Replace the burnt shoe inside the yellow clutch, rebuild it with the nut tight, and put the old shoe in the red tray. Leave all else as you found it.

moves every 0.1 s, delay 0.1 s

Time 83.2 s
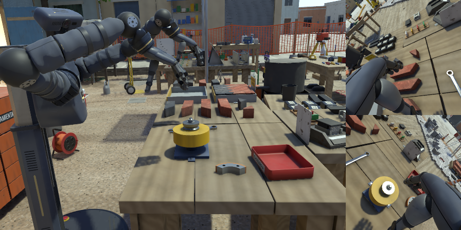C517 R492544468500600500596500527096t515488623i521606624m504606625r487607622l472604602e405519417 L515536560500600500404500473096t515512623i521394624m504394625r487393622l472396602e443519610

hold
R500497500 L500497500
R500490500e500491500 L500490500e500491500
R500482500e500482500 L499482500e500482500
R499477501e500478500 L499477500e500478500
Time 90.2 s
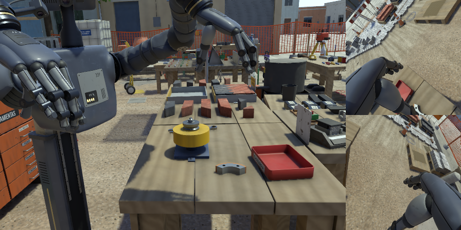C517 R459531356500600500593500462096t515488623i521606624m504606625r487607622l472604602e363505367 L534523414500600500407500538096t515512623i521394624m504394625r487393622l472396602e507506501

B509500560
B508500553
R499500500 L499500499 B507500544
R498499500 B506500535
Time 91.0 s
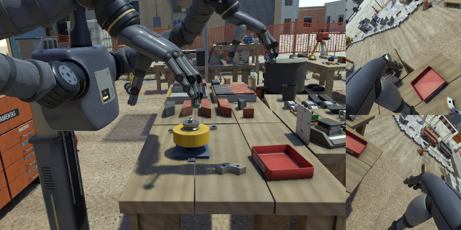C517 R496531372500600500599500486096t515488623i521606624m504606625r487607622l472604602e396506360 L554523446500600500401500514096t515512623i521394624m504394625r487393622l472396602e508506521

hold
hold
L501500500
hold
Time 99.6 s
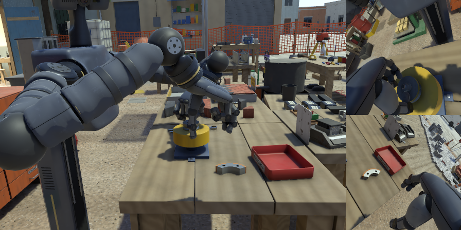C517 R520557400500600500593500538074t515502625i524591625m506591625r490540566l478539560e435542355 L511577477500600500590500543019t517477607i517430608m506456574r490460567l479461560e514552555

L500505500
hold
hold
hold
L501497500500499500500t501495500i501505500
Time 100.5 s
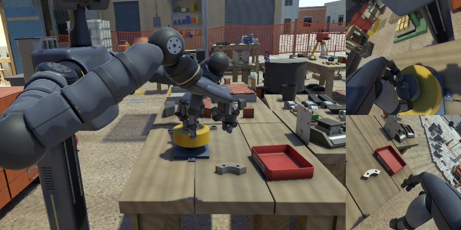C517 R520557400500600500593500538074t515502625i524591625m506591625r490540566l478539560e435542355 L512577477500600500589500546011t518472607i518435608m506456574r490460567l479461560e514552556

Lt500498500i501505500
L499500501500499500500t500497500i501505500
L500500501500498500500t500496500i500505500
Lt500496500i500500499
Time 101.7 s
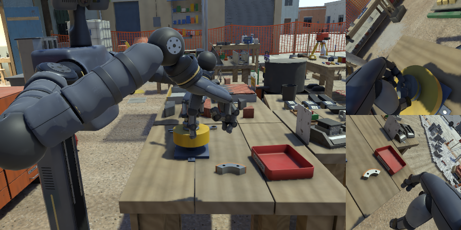C517 R520558400500600500593500538074t515502625i524591625m506591625r490540566l478539560e435542355 L513577477500600501533499595004t518468606i521440609m506456569r491460561l479460555e510552573

L499501502499457500500
L499501502499458500500m500500497r499500497l500500498
L499501502500460500500
L499501501500466500500m500500497r500499498l500499498
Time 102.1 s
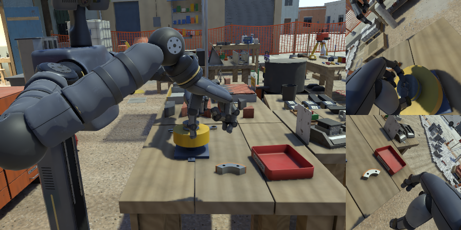C517 R520557400500600500593500538074t515502625i524591625m506591625r490540566l478539560e435542355 L513577477500600500477500597004t518467606i522440609m506456566r490460558l479460553e508550578

L499501501500473500500
L499501501500484500500
L499501500m500499499r499499499l500499499
hold
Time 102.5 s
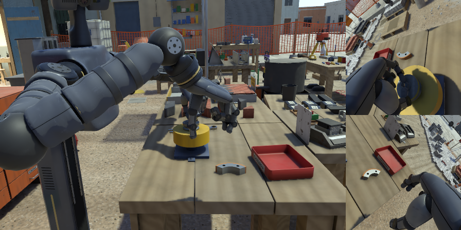C517 R520557400500600500593500538074t515502625i524591625m506591625r490540566l478539560e435542355 L513577477500600499447501585004t518467606i522440609m506456563r490459557l479459552e509550577

hold
Lt501495498i499507496
L499501500501499500500t499500500i500501500m500501500r501500500
L499501500501500500500t500502500i500499500
L498501499t500503500i501497500
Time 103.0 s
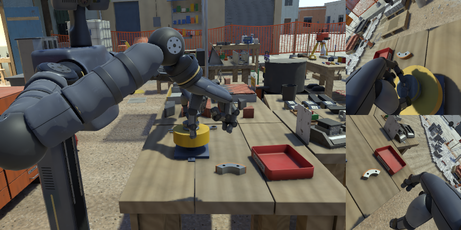C517 R520557400500600500593500538074t515502625i524591625m506591625r490540566l478539560e435542355 L513577477500600500446500584004t517467606i521440609m506456563r490459556l478458551e509550576

L490501495500501500500t501505502i501496500
L484500492t500505500i499493500m500500503r500501502l500501501
L489500501t500502499i498495499m500500506r499501504l501503503
L500499512i497497499m500499507l500502505
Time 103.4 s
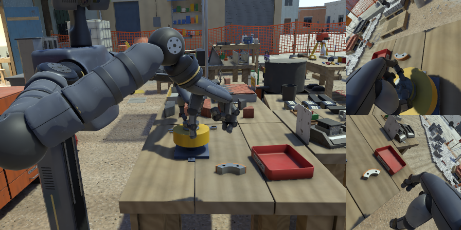C517 R520557400500600500593500538074t515502625i524591625m506591625r490540566l478539560e435542355 L508577475500600500447500585013t518473607i521434609m506456565r491459558l478459552e510550574

L511499517i497500499m500500506r500500506
L518500514m500500505l500500502
L524501508r500500504l501500502
L520501500i499505499m500500502
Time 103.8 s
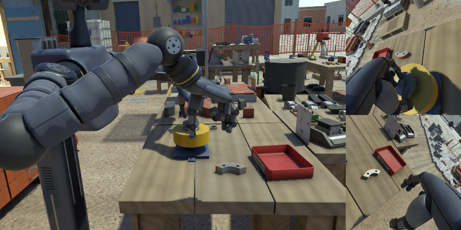C517 R519557400500600500593500538074t515502625i524591625m506591625r490540566l478539560e434542355 L512577480500600500447500585015t518473606i518429609m506456572r490460563l478461556e508550579

R501500502 L510500491r500500502l500500502
R499500500 L498499484i499500500m500500501r500500501l500500502
L488500483i500499500
L482500487
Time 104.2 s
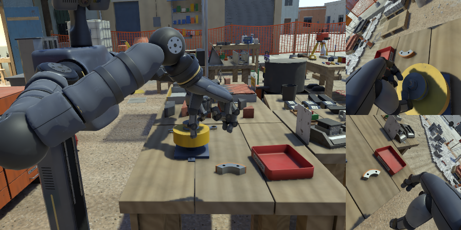C517 R520557400500600500593500538074t515502625i524591625m506591625r490540566l478539560e435542355 L516577477500600500447500585013t516473606i517433608m506457574r490460566l478461559e510550575

R500500500 L478500492
L477501497
L488500507t504499500e498496509
L500500516t501500500e495495519
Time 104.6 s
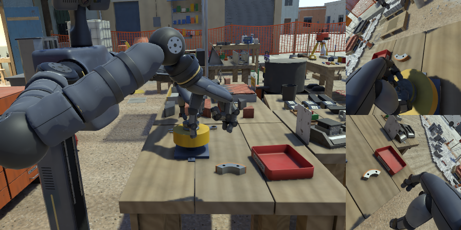C517 R520558400500600500593500538074t515502625i524591625m506591625r490540566l478539560e435542355 L508577475500600500447500585013t517473606i517433608m506456574r490460566l479461559e510550574

L512500519e493498519
L519500514t499500500
R501500500 L525500508i499503499
L520501500i500505499
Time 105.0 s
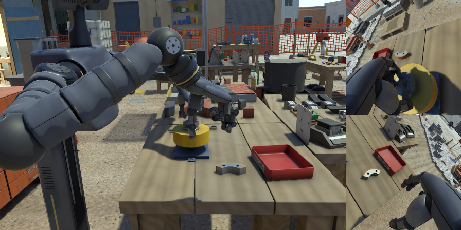C517 R519557400500600500593500538074t515502625i524591625m506591625r490540566l478539560e434542355 L512577480500600500448500585015t518473606i518429609m506456574r490460566l479461559e508549579

L510501491i500502500
L498500484
L487499483
R499500499 L482499487
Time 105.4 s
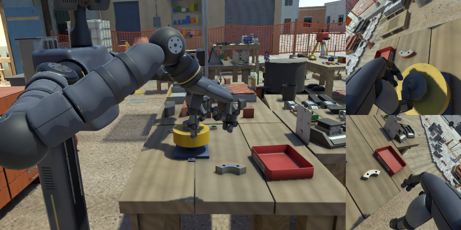C517 R520557400500600500593500538074t515502625i524591625m506591625r490540566l478539560e435542355 L516577477500600500447500585013t516473606i517434608m506456574r490460566l479461559e510549575

L478500493
L478500497t508498499
L489500507
L500500516t501500500
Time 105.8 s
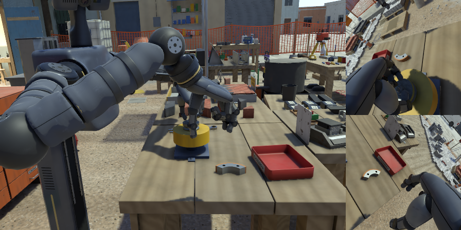C517 R520557400500600500593500538074t515502625i524591625m506591625r490540566l478539560e435542355 L509577475500600500447500585013t517473606i517434608m506456574r490460566l479461559e511550572

L511500519t499500500
L519500515
L526501508i499502499
R503501502 L522502501
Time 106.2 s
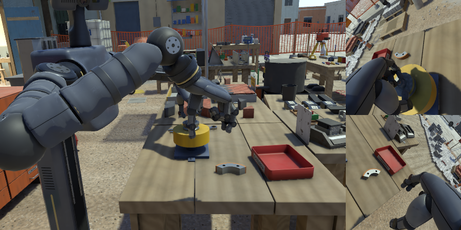C517 R519557400500600500593499538074t515502625i524591625m506591625r490540566l478539560e434542355 L511576480501600500448500585015t518473606i518429609m506456574r490460566l479461559e508550579

R502500503 L511500492
L498499485
R498500498 L487499483
L481499486
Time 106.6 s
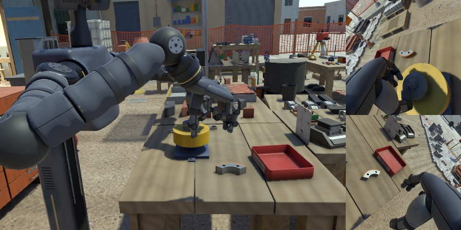C517 R520557401500600500593500538074t515502625i524591625m506591625r490540566l478539560e435542355 L516577477500600500447500585014t516473606i517433607m506456574r490460566l479461559e510550575

L478500492
L480501498t507498499e501498497
R499500497 L490501508
L500499516t501500500
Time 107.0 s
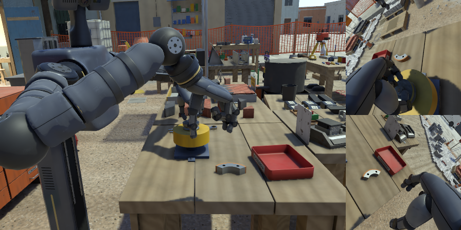C517 R520558400500600500593500538074t515502625i524591625m506591625r490540566l478539560e435542355 L508577475500600500447500585013t517473606i517433607m506456574r490460566l479461559e510549574

L511500518
L518500514t499500500
L525500508
R502500502 L522501502i500505499
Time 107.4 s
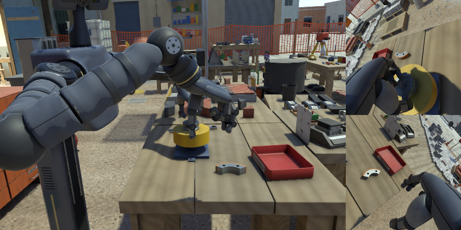C517 R519557400500600500593499538074t515502625i524591625m506591625r490540566l478539560e435542355 L513576480500600500448500585014t518473606i517431608m506456574r490460566l479461559e508549580

L513501500i500501500
hold
L499499498
hold
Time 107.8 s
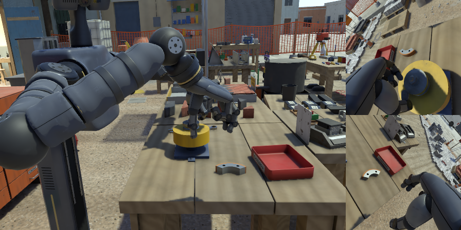C517 R520557401500600500593500538074t515502625i524591625m506591625r490540566l478539560e435542355 L517577481500600500447500585013t517473606i517433608m506456574r490460566l479461559e508549580

L500500499
L498500493
L495500486
L488500484
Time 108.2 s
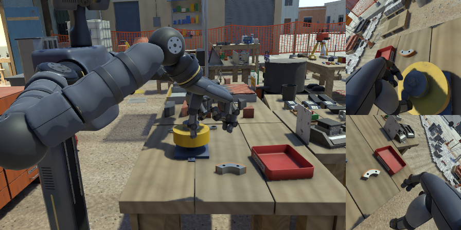C517 R520557401500600500593500538074t515502625i524591625m506591625r490540566l478539560e435542355 L517577478500600500447500585013t517473606i517433608m506456574r490460566l479461559e509550576

L482500488
L478500493t505499500
L478500497t508498499
L489500507t504499499
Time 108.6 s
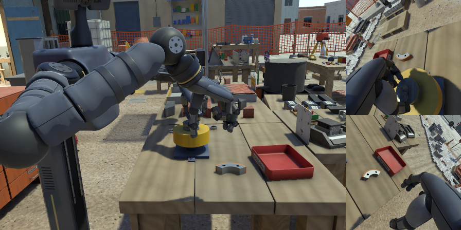C517 R520557401500600500593500538074t515502625i524591625m506591625r490540566l478539560e435542355 L511577475500600500447500585014t515474607i517433608m506456574r490460566l479461559e511550573

L500500516t501500500
L511500519t499500500
L518500515t499500500
L525500508
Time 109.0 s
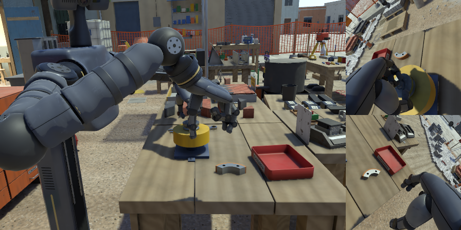C517 R520557400500600500593500538074t515502625i524591625m506591625r490540566l478539560e435542355 L509576479500600499448501586014t518473606i518431608m506456574r490460566l479461559e509550577

L521501500i500505499
R501500502 L510500491
L498499485i500501500e506497486
R498500498 L488499483
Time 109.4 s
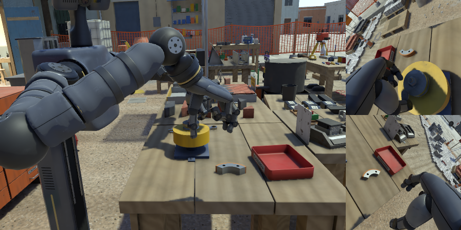C517 R520557401500600500593500538074t515502625i524591625m506591625r490540566l478539560e435542355 L517577479500600500447500585013t517473606i517434608m506456574r490460566l479461559e509549576

L482500487i500499500
L478501493
L478501497t508498499
L489500507
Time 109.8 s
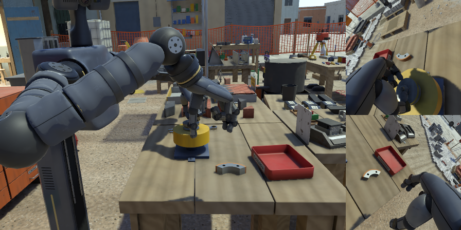C517 R520557401500600500593500538074t515502625i524591625m506591625r490540566l478539560e435542355 L511576475500600500447500585014t515473607i517433608m506456574r490460566l479461559e511549573

L500500516t501500500
L511500519t499501500
L518500514
L525501508t499500500i499503499
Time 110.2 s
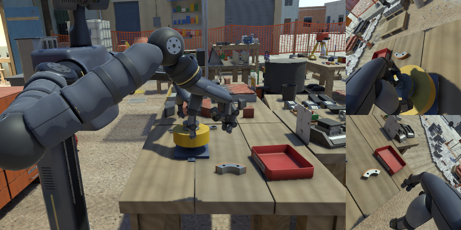C517 R519557400500600500593500538074t515502625i524591625m506591625r490540566l478539560e434542355 L510576479500600499448501586015t518473606i518428609m506456574r490460566l479461559e508549579

R502500502 L521501500i500505499
L511500491
L499499485
R499500498 L487499483
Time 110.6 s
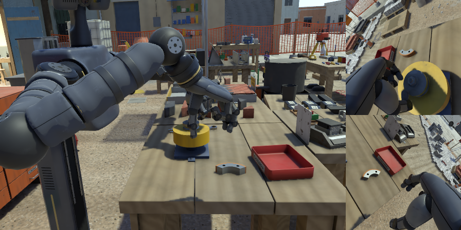C517 R520557401500600500593500538074t515502625i524591625m506591625r490540566l478539560e435542355 L517577479500600500447500585013t517473606i518434608m506456574r490460566l479461559e509550576

L481500486i500499500
L478500493t505498500
L479500499t508497499
L489501508t503499499
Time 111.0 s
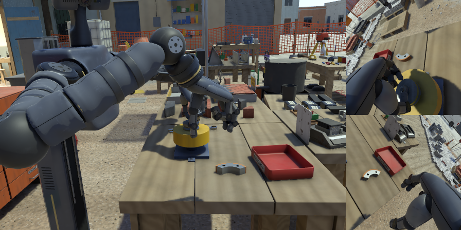C517 R520557401500600500593500538074t515502625i524591625m506591625r490540566l478539560e435542355 L511576475500600500447500585014t516474607i518433608m506456574r490460566l479461559e511550572

L501500516t500499500e495496518
L512500518t499500500
L518500514
L524500508i499503499
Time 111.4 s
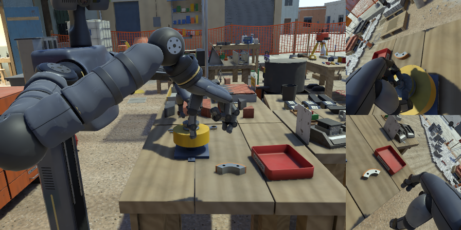C517 R519557400500600500593500538074t515502625i524591625m506591625r490540566l478539560e435542355 L510576479500600500448501585015t518473606i518429609m506456574r490460566l479461559e508549579

L519501500i500505499
L510501491i500502500
L498500484
L488499483
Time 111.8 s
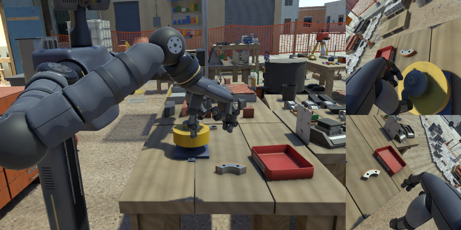C517 R520557401500600500593500538074t515502625i524591625m506591625r490540566l478539560e435542355 L517576480500600500447500585013t517473606i518434608m506456574r490460566l479461559e509549578

R499500499 L482499487
L478500492
L478501497t508498499
L489500507
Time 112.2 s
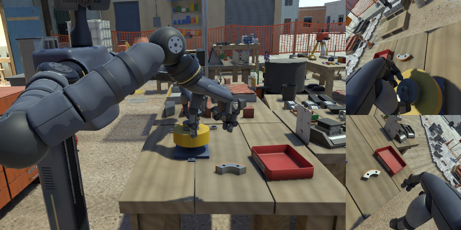C517 R520557401500600500593500538074t515502625i524591625m506591625r490540566l478539560e435542355 L510576475500600500447500585013t517473607i517434608m506456574r490460566l479461559e511549572

L500500517t500499500
L511500519t499500500
L519500514
L526500508i499502499
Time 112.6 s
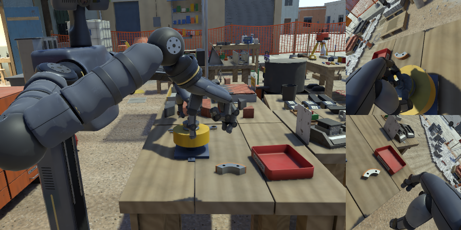C517 R519557400500600500593500538074t515502625i524591625m506591625r490540566l478539560e434542355 L509576479500600499448500586013t518472606i518432608m506456574r490460566l479461559e509550577

R503501502 L523501503
R502500503 L513500500
hold
L498499498
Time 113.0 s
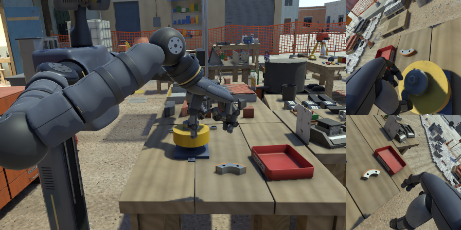C517 R520557401500600500593500538074t515502625i524591625m506591625r490540566l478539560e435542355 L518576481500600500447500585013t517473606i517433607m506456574r490460566l479461559e508549579

R499500499
L500501499
L499500493
L495500486
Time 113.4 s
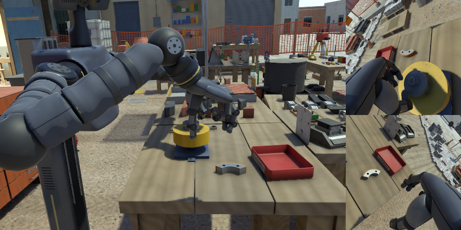C517 R520557401500600500593500538074t515502625i524591625m506591625r490540566l478539560e435542355 L517576480500600500447500585013t517473606i517433607m506456574r490460566l479461559e509549578

L488500484
L482500487
L478500492e504497492
L478500497t508498499e501499496
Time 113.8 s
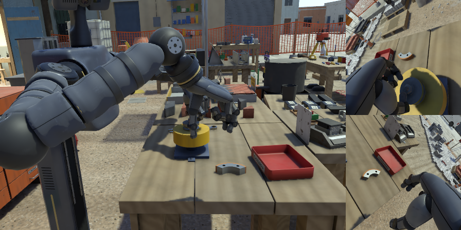C517 R520557401500600500593500538074t515502625i524591625m506591625r490540566l478539560e435542355 L514576476500600500447500585015t511474607i517433607m506456574r490460566l479461559e510549573

L490500508e497500508
L500500517t501500500e494499518
L511500519t499500500
L519500514
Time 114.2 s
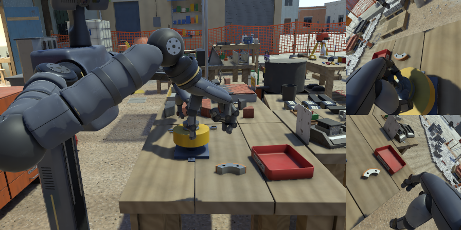C517 R520558400500600500593500538074t515502625i524591625m506591625r490540566l478539560e435542355 L508576478500600500447500585013t518473606i517433607m506456574r490460566l479461559e510549576

L526501508i499502500
R503500502 L522501501i499505499
L511500492
L498499485i500501500
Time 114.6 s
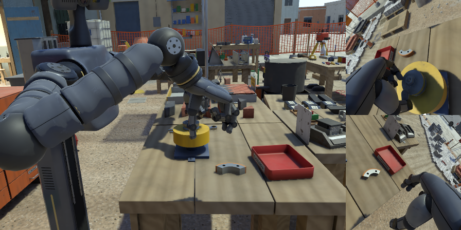C517 R520557401500600500593500538074t515502625i524591625m506591625r490540566l478539560e435542355 L516576481500600500447500585013t517473606i517433608m506456574r490460566l479461559e508549579

R497500498 L487500483i500499500
L481500486
R500500500 L478500492
L478501497
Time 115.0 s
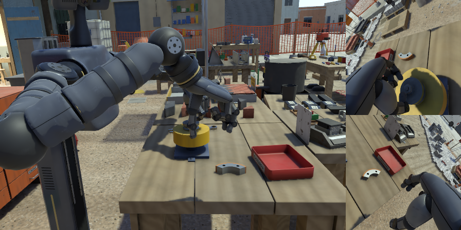C517 R520557401500600500593500538074t515502625i524591625m506591625r490540566l478539560e435542355 L512576475500600500447500585014t513474607i517433608m506456574r490460566l479461559e511549572

L489500507t503499500i500501500
L500500516t501500500
L511500519
L519500515
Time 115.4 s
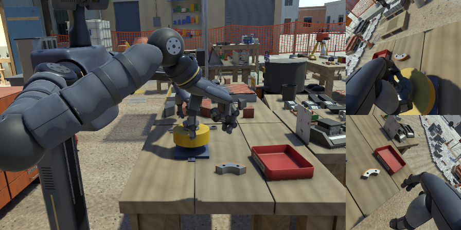C517 R519558400500600500593500538074t515502625i524591625m506591625r490540566l478539560e434542355 L508576477500600500447500585013t518473607i517433608m506456574r490460566l479461559e510549576

L525500508
R503500502 L522501501
L511500492
R499500500 L498499485
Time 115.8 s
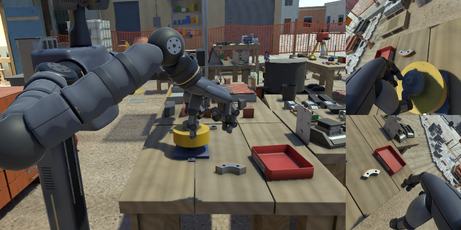C517 R520557400500600500593500538074t515502625i524591625m506591625r490540566l478539560e435542355 L516576481500600500447500585013t518473607i517433608m506456574r490460566l479461559e508549579

L487499482
L481500486e506496486
L478501493e503499491
R499500498 L480501498t507498499e501500497
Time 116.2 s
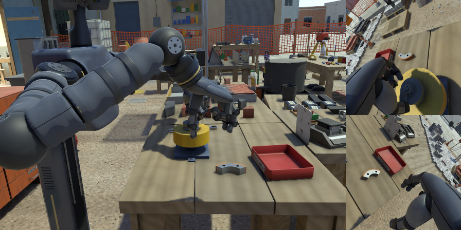C517 R520557401500600500593500538074t515502625i524591625m506591625r490540566l478539560e435542355 L512576475500600500447500585014t514474607i517433608m506456574r490460566l479461559e511549572

L490500507t502499499e498499509
L500500516e494501516
L511499518t499500500e493500519
L518500515
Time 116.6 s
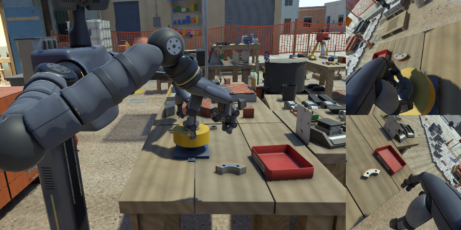C517 R520557400500600500593500538074t515502625i524591625m506591625r490540566l478539560e435542355 L508576477500600500447500585013t518473606i517433608m506456574r490460566l479461559e510549576

L525501508
R502500502 L521501500i500505498
L510500492i500501499
L498499485
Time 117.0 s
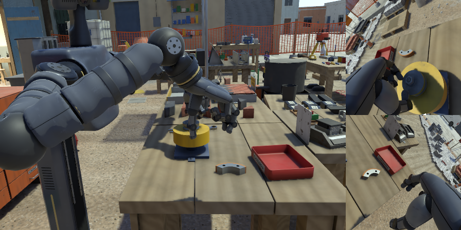C517 R520557401500600500593500538074t515502625i524591625m506591625r490540566l478539560e435542355 L517576480500600500447500585013t517473606i517434607m506456574r490460566l479461559e509548578

L487500483
L482500486
R500500500 L478501492
L479501498t508498499
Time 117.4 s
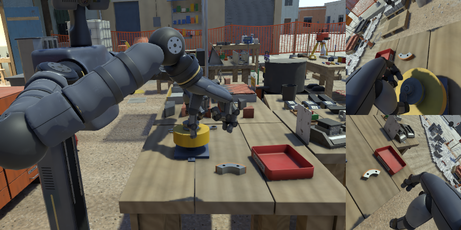C517 R520557401500600500593500538074t515502625i524591625m506591625r490540566l478539560e435542355 L512575475500600500447500585014t514474607i517433607m506456574r490460566l479461559e511549572

L490500508t503499499
L501499516t500499500
L511500519t499500500
L518500514
